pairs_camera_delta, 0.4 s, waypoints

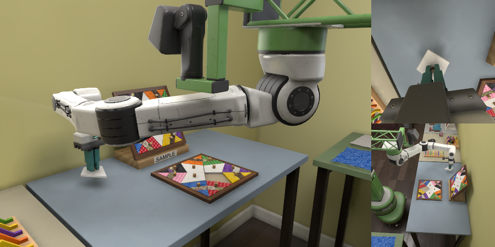R -308 143 956, -1 96 26, 62 -20 76, 9. Base. Camera 1290, 0 -97 -26

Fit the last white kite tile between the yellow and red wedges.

position x=+149 y=-3 z=+9 rotation rx=-0.2 ry=+3.0 rz=+0.0 grip=-9 | base forward=+0 left=+0 turn_left=+0.0
